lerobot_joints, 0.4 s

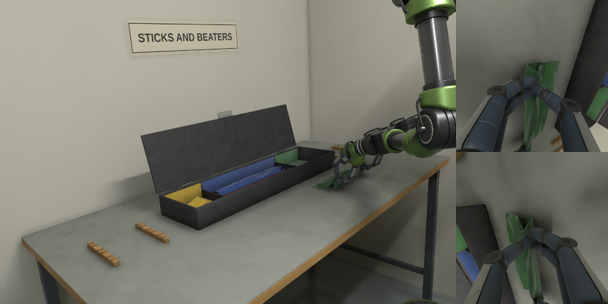R joints -40 -29 108 -70 -40 -98, 389 -105 846, 48 0 -88, -88 0 -48, 0, tips 0 -6 145, 12 4 146, -12 4 147. L joints -43 -27 107 -71 -43 -96, 389 90 845, 48 0 -87, 87 2 48, 0, tips 0 6 144, 12 -3 146, -12 -3 146. Torso joints 716. Base. Camera -291 1261 1295, 72 -65 -24, -68 -72 -8
{"right_j1.pos": -40.0, "right_j2.pos": -28.8, "right_j3.pos": 107.7, "right_j4.pos": -70.1, "right_j5.pos": -39.5, "right_j6.pos": -98.4, "right_grip.pos": 0, "right_thumb_x.pos": 0.0, "right_thumb_y.pos": -6.0, "right_thumb_z.pos": 145.0, "right_index_x.pos": 11.5, "right_index_y.pos": 3.7, "right_index_z.pos": 146.0, "right_middle_x.pos": -11.5, "right_middle_y.pos": 4.0, "right_middle_z.pos": 146.8, "left_j1.pos": -43.4, "left_j2.pos": -27.3, "left_j3.pos": 106.5, "left_j4.pos": -70.8, "left_j5.pos": -43.4, "left_j6.pos": -95.8, "left_grip.pos": 0, "left_thumb_x.pos": 0.0, "left_thumb_y.pos": 5.9, "left_thumb_z.pos": 144.3, "left_index_x.pos": 11.5, "left_index_y.pos": -3.5, "left_index_z.pos": 146.2, "left_middle_x.pos": -11.5, "left_middle_y.pos": -3.2, "left_middle_z.pos": 145.9, "t1.pos": 715.8, "forward.pos": 0.0, "left.pos": 0.0, "turn_left.pos": 0.0}

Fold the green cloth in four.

{"right_j1.pos": -42.9, "right_j2.pos": -29.8, "right_j3.pos": 106.4, "right_j4.pos": -72.1, "right_j5.pos": -41.5, "right_j6.pos": -94.5, "right_grip.pos": 0, "right_thumb_x.pos": 0.0, "right_thumb_y.pos": 22.9, "right_thumb_z.pos": 126.4, "right_index_x.pos": 11.5, "right_index_y.pos": -17.1, "right_index_z.pos": 134.1, "right_middle_x.pos": -11.5, "right_middle_y.pos": -20.1, "right_middle_z.pos": 133.2, "left_j1.pos": -46.3, "left_j2.pos": -28.2, "left_j3.pos": 105.5, "left_j4.pos": -71.8, "left_j5.pos": -45.6, "left_j6.pos": -93.1, "left_grip.pos": 0, "left_thumb_x.pos": 0.0, "left_thumb_y.pos": -21.0, "left_thumb_z.pos": 127.0, "left_index_x.pos": 11.5, "left_index_y.pos": 18.4, "left_index_z.pos": 133.7, "left_middle_x.pos": -11.5, "left_middle_y.pos": 17.9, "left_middle_z.pos": 134.0, "t1.pos": 715.8, "forward.pos": 0.0, "left.pos": -0.1, "turn_left.pos": 0.0}
